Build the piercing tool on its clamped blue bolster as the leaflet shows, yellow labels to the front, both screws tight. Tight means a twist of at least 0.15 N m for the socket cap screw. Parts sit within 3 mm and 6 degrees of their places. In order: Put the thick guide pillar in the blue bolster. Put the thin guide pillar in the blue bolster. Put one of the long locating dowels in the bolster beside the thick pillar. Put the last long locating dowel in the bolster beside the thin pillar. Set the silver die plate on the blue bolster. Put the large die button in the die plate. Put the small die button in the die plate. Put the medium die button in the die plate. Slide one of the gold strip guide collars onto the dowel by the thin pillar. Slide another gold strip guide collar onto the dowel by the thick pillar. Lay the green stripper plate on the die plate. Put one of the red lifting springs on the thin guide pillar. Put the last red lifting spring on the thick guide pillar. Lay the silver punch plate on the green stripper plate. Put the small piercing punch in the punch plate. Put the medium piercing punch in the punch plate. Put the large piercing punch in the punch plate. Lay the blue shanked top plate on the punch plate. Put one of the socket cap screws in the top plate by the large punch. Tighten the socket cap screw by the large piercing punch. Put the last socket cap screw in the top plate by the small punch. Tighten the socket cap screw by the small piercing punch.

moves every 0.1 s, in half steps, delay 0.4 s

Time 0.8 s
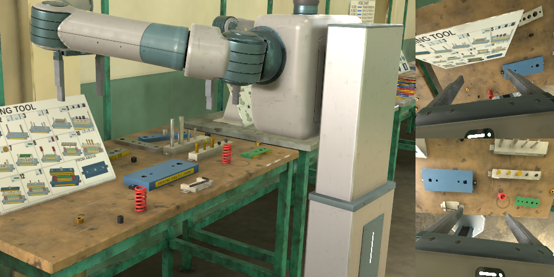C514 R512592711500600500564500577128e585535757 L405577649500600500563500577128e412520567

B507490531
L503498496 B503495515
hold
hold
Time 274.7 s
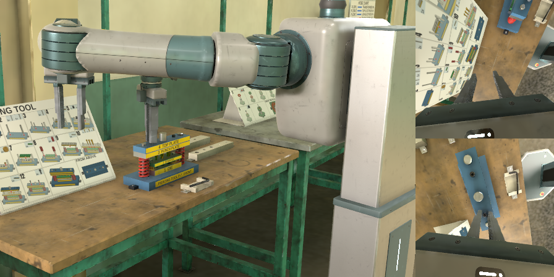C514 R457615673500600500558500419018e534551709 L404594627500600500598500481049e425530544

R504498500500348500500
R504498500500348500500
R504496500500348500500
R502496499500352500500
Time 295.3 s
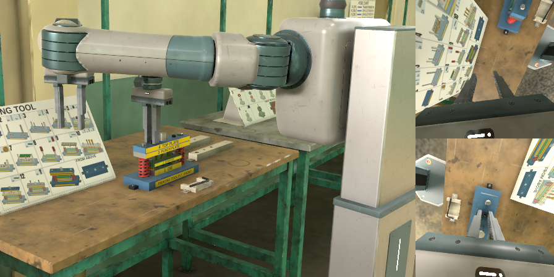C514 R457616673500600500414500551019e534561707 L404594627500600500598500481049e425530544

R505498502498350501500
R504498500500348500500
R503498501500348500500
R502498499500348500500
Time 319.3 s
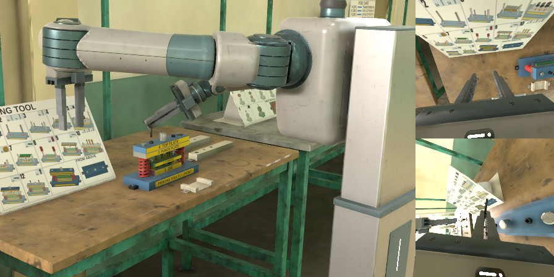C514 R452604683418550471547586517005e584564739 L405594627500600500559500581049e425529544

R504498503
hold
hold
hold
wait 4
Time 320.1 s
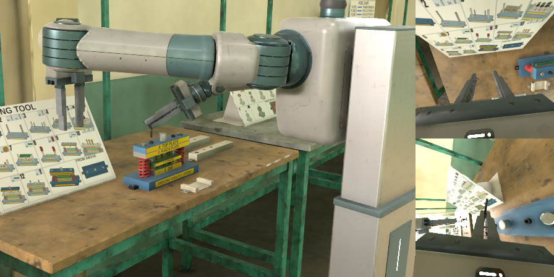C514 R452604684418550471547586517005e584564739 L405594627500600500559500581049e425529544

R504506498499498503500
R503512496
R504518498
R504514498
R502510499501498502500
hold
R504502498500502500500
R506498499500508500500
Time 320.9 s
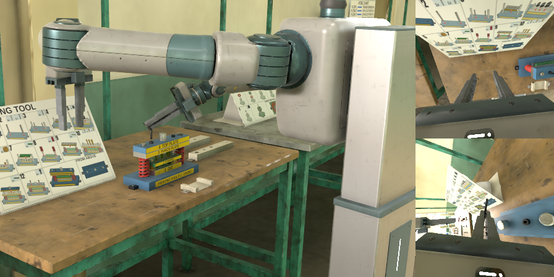C514 R452605683418549470546587517005e584565739 L405594627500600500559500581049e425529544

R504500500500506500500
hold
R503502501
R502504499500498500500
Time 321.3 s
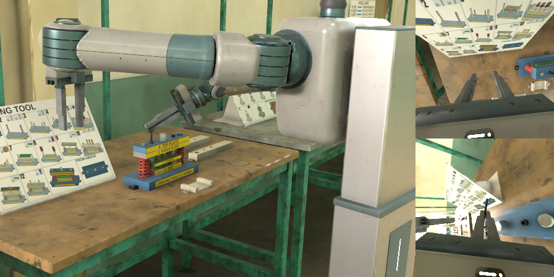C514 R452607683418549470546587517005e584566739 L405594627500600500559500581049e425529544

hold
hold
hold
hold
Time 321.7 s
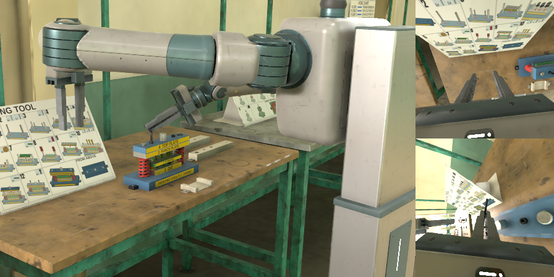C514 R452607683417549472546587516005e585569738 L405594627500600500559500581049e425529544

R506498499500506500500
R507498501500512500500
R510498502500518500500
R511498503500522500500
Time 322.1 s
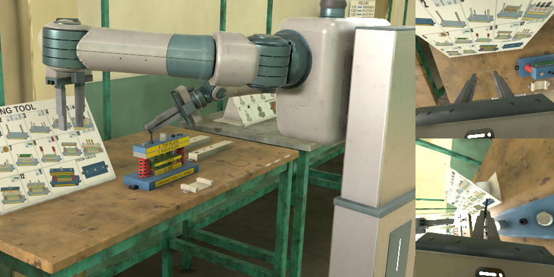C514 R452608683418549471546587517005e585568738 L405594627500600500559500581049e425529544

R513498503500526500500
R513498503500526500500
R513498503498528501500
R513498503498526501500
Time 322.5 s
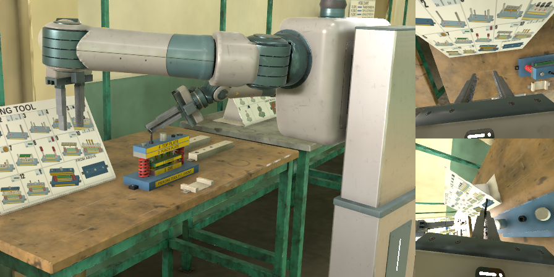C514 R453608683416549477547587514005e585572737 L405594627500600500559500581049e425529544

R513498503498528501500
R514498502497526499500
R514498502497524499500
R512498501497520499500
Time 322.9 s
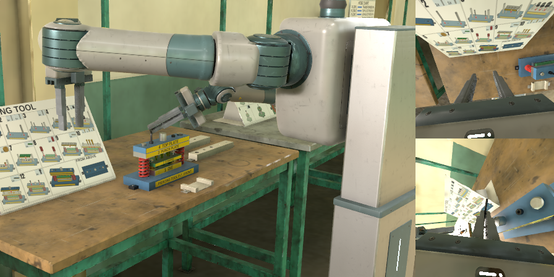C514 R454608684414549489549587508005e586581734 L404594627500600500559500581049e425529544

R512498501497516499500
R509498500497512499500
hold
R507498501498506501500
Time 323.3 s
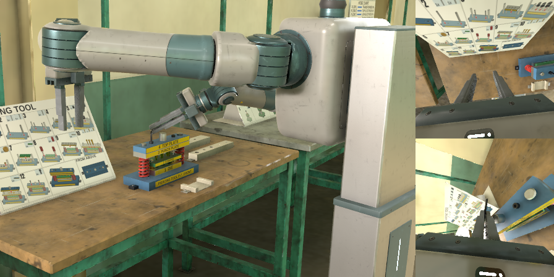C514 R455608684413549501549587501005e585587730 L404594627500600500559500581049e425529544

hold
hold
hold
hold
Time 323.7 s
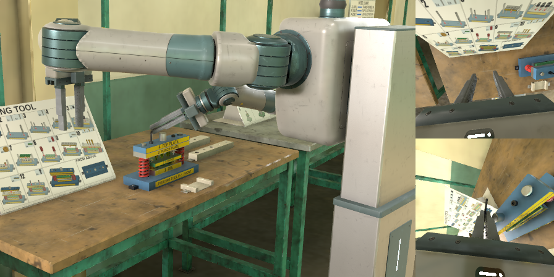C514 R456608684413549505549587499005e584590728 L404594627500600500559500581049e425529544

R502496499499494498500
R497496499500486500500
R497496499500486500500
R499496498500490500500
R502496499
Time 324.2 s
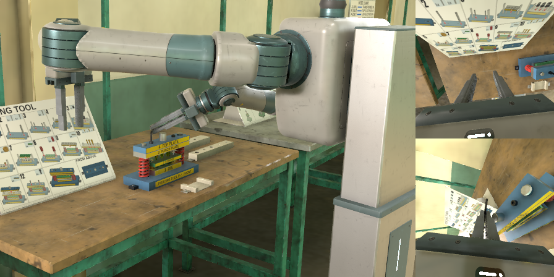C514 R456608684413549506549587498005e584590728 L404594627500600500559500581049e425529544

R502492499e497484508
R502488499
R502482499
R504474500
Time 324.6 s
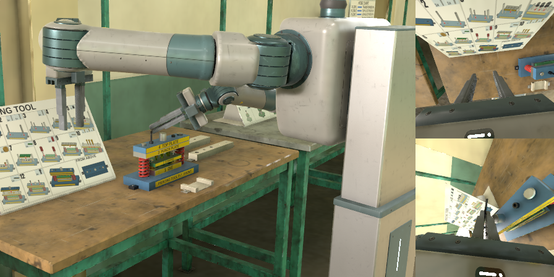C514 R455607684413549500549587501005e585588729 L405594627500600500559500581049e425529544

R506466499506496499500
R519462493524488494500
R530464484545478488500
R545476474566466479500
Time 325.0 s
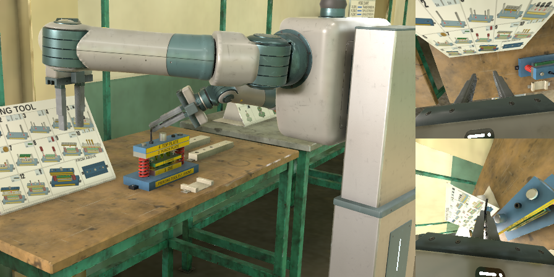C514 R455606684413549500549587502005e584586730 L405594627500600500559500581049e425529544

R554492470581456474500
R561506466588450470500
R564514467591446466500
R564520467590442465500e443384507
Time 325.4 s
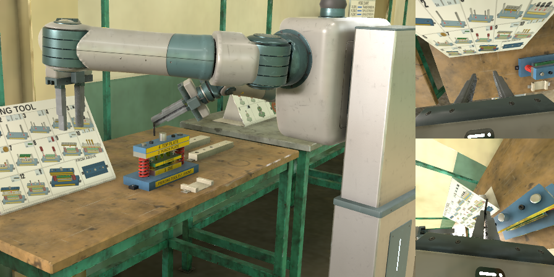C514 R458601683415552501552584518005e582580733 L405594627500600500559500581049e425529544

R565522469587438464500e440382497
R565526469584436461500e435384487
R567528468581434460500
R565532469578432460500
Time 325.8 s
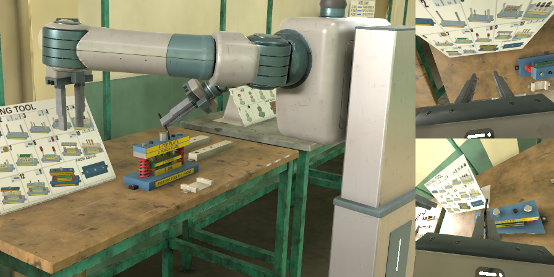C514 R467601677423563507551554567005e575563737 L405594627500600500559500581049e425529544

R565534469575430457500
R565540469572430456500
R565546469569430455500
R563556470564428453500
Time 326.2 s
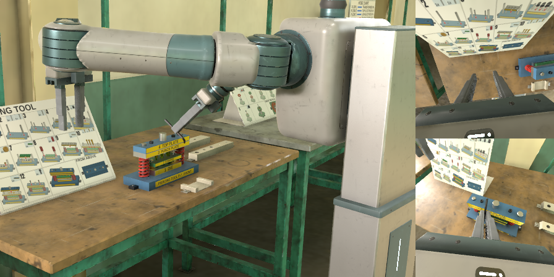C514 R476606672434574513527507596005e565545735 L405594627500600500559500581049e425529544

R561566470559430454500
R556582473551434455500
R551596476545442461500
R538606482532456470500
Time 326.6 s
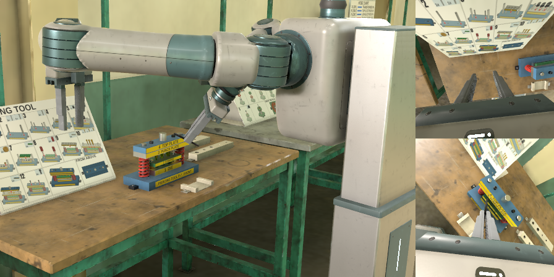C514 R486613666445581521486467593005e553531728 L405594627500600500559500581049e425529544

R526606489519472481500
R515590494
R508570498
R504548498502498499500
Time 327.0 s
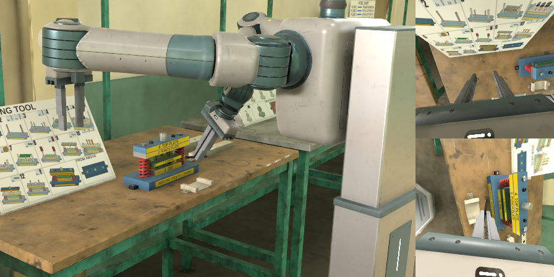C514 R494626662457586527446451569005e540526717 L405594627500600500559500581049e425529544

R504534498
R504522498
R504516498
R503508501
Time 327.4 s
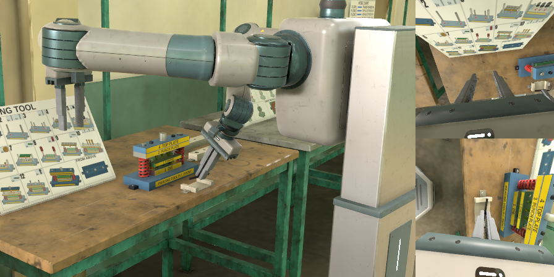C514 R496640661460587529437451561005e535535712 L405594627500600500559500581049e425529544

hold
hold
hold
R502500499500500500511
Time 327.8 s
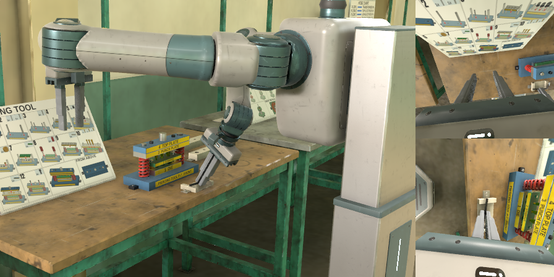C514 R497645661460587529437451560005e534539711 L405594627500600500559500581049e425529544

hold
hold
hold
R504496500
R509484495
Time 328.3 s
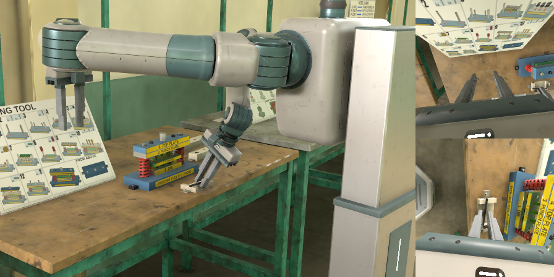C514 R496645661460587529437451560016e534540711 L405594627500600500559500581049e425529544

R515470494
R524448494496500497500
R533428503494500492500
R541410519486500482500
R546398532483500475500
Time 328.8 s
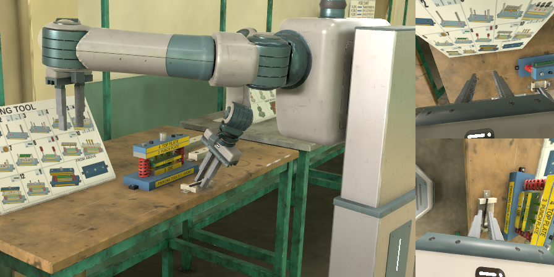C514 R497644661460587529437451560016e534539711 L405594627500600500559500581049e425529544

R543400534480500474500
R538412530482500478500
R529434521486500482500
R521454514491500487500
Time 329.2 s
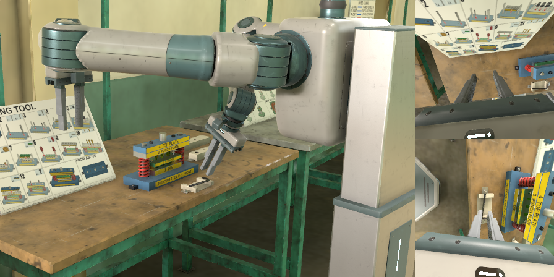C514 R502633662465590526435457562016e537530714 L404594627500600500559500581049e425529544

R514470511
R508480507495500496500
hold
hold
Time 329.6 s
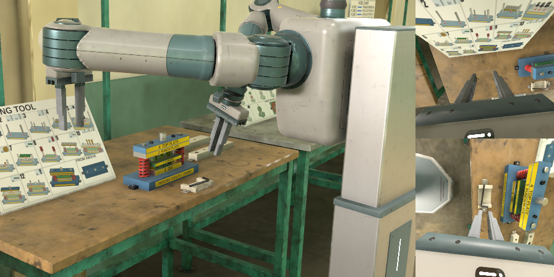C514 R507620667476596517430471565016e549513722 L405594627500600500559500581049e425529544

hold
R503498501
hold
hold
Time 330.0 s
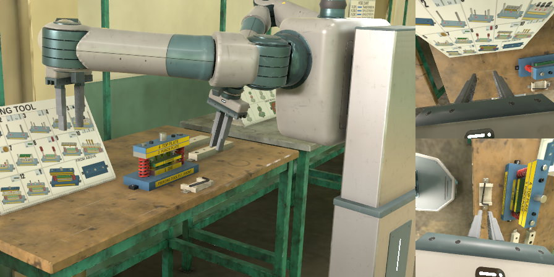C514 R508617668479597515429475566016e553509724 L405594627500600500559500581049e425529544

hold
hold
hold
hold
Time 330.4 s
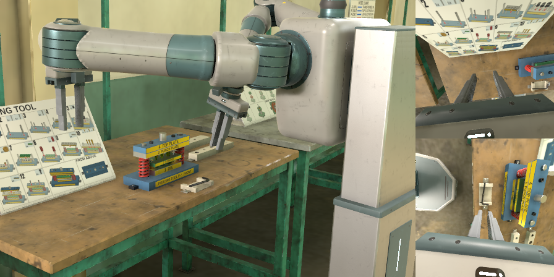C514 R508617668479597515429475566016e553509724 L405594627500600500559500581049e425529544

hold
hold
hold
hold
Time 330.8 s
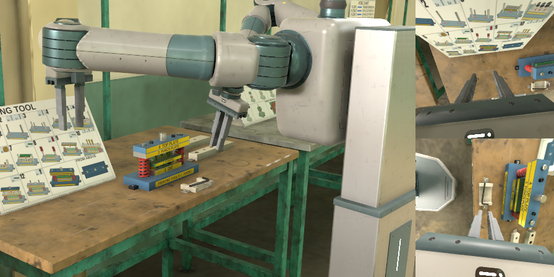C514 R508617668479597515429475566016e553509724 L405594627500600500559500581049e425529544

done
